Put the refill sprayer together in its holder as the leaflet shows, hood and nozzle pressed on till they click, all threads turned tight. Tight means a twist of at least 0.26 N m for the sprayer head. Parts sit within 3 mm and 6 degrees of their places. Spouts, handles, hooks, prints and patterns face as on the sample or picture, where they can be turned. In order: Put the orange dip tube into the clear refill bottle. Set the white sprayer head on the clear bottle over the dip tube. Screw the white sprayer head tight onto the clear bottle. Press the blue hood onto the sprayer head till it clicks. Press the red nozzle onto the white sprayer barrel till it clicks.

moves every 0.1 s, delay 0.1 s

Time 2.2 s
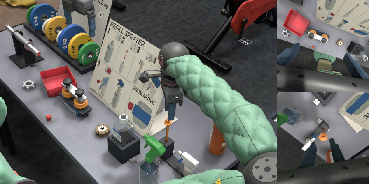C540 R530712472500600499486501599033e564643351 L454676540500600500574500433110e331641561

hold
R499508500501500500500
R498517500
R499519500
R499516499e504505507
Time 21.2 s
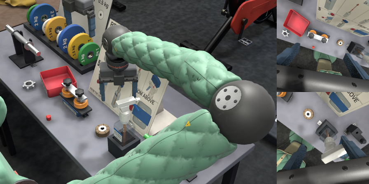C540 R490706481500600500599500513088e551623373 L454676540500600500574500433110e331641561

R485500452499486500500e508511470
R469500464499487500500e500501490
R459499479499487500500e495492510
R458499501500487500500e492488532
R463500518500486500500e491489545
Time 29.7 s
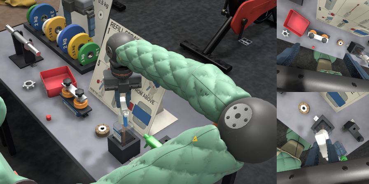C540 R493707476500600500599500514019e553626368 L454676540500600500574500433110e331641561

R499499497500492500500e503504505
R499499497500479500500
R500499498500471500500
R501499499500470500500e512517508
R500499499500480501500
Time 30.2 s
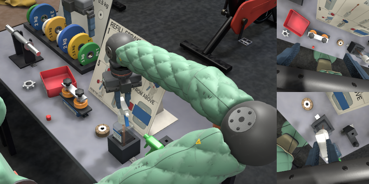C540 R493707476501600500593499537018e556629369 L454676540500600500574500433110e331641561

R500499499500492500500
hold
hold
R499499498500499500540
R499499498500499500540
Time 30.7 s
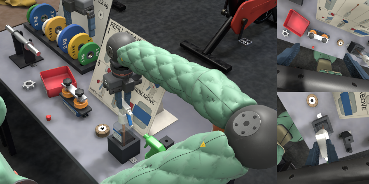C540 R493707476500600500585500552018e557631369 L454676540500600500574500433110e331641561

R499499498500500500540
R500499499500500500540
R500499499500500500538
hold
hold
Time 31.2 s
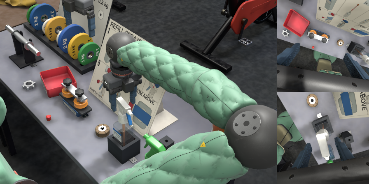C540 R493707476500600500585500553061e557631369 L454676540500600500574500433110e331641561

hold
R498499501
R490500510
R478502519e491492533
R464501516500501500500e485486537
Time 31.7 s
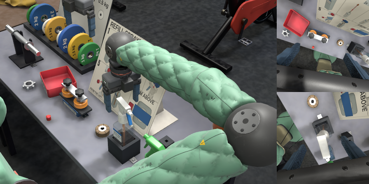C540 R491708478500600500585500553088e557631372 L454676540500600500574500433110e331641561

R454499505e483484532
R455498485501501500500e487486515
R464499466e493490497
R482499453500501501500e503498476
R502499450
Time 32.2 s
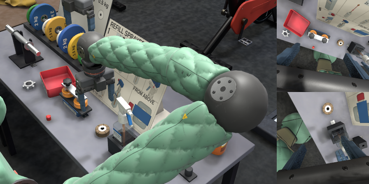C540 R470708476501600500586499551088e549622381 L453676540500600500574500433110e331641561

R523499458500501501500
R538499471500501500500e520525455
R544499490499501500500e517524468
R543499506499501500500e514521484
R536499523500501500500e510514505
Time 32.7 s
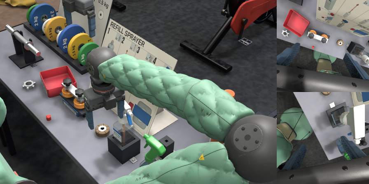C540 R483708459500600500587500550088e556630359 L454676539500600500574500433110e331641561

R525498536500501499500e505504525
R506498542500501499500e497495542
R488498543500502499500e491490550
R470498533e486486549
R460498519e484485541
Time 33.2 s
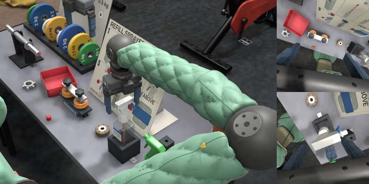C540 R491708477500600499588500547087e556630372 L454676540500600500574500433110e331641561

R456497500501501500500e485485527
R459498482e489488512
R470498466e496493493
R486498458501501500500e503499477
R505498455e511508463
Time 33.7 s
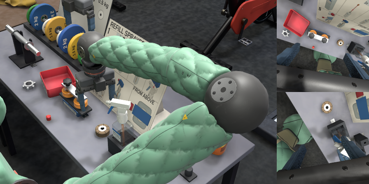C540 R471708475501600500589500546088e549622380 L454676540500600500574500433110e331641561

R519497460500501501500e516517457
R534498473499501501500e519524460
R540499487e517525469
R528499496499501500500e511516484
Re505507497
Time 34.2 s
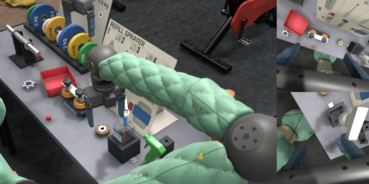C540 R483707459500600500589500545088e556629359 L454676540500600500574500433110e331641561

hold
hold
hold
hold
hold
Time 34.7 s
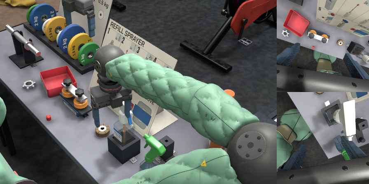C540 R485707459500600500590500544088e556631357 L454676540500600500574500433110e331641561

hold
R499499499
hold
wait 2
R514498512
R527498527501501500500e506508515
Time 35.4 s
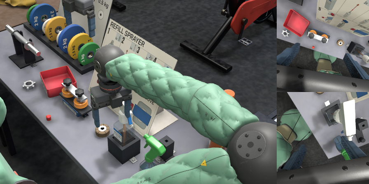C540 R486707459500600500590500545087e556631357 L454676540500600500574500433110e331641561

R521499538e502501529
R504499542500501499500
R484499540500501499500
R468498533e486487549
R459497516501501500500e483485538
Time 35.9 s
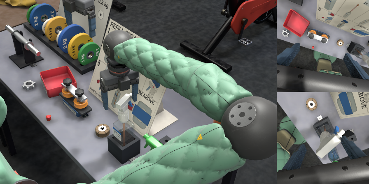C540 R489707480500600499590500543088e556629373 L454676540500600500574500433110e331641561

R455497498e484485526
R461498479501501500500e490489508
R473498465e496494491
R489498456500501501500e504501474
R505498455500501501500e511509463
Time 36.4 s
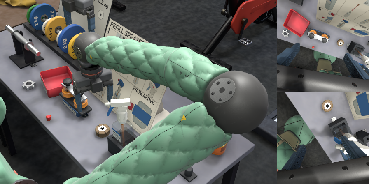C540 R470707473501600500591499541090e548621380 L454676540500600500574500433110e331641561

R522497462e517518458
R536498474500501500500e520525459
R544499493499502500500e518525473
R542499511e514519492
R533498528500501500500e507510513
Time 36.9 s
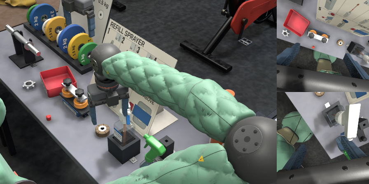C540 R486706461500600500592500539087e555629359 L454676540500600500574500433110e331641561

R518498539500501500500e502501530
R499498543500501499500e495493544
R482498538500501499500e490489548
R472498525e488488541
R470498512501501500500
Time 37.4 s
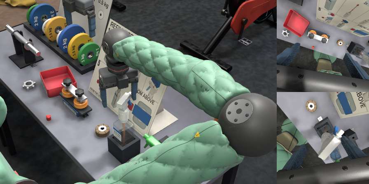C540 R488706481500600499593500537088e554628374 L454676540500600500574500433110e331641561

R476498502501501500500
R486498497501501500500
R506498491
R523497486
R531497484e513514475
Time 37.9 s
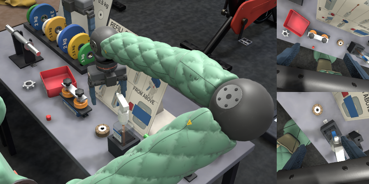C540 R483706481501600500593499536088e551624379 L454676540500600500574500433110e331641561

R530497485
R518497491
hold
hold
hold
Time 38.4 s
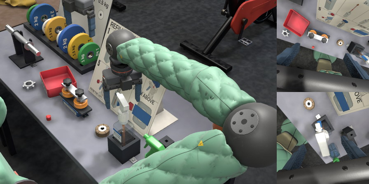C540 R492705476500600500593500536088e556629369 L454676540500600500574500433110e331641561

R500499499500500500460
R500499498500500500460
R500499498500500500460
R500499499500500500460
R500498499500500500460
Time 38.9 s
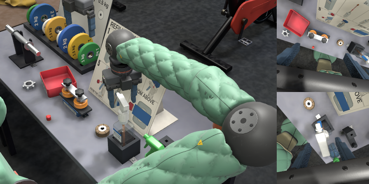C540 R492705476500600500593500536050e556629369 L454676540500600500574500433110e331641561

R499498499500500500460
R499499498500500500460
R500499498500500500473
hold
hold
R500499499500498500500
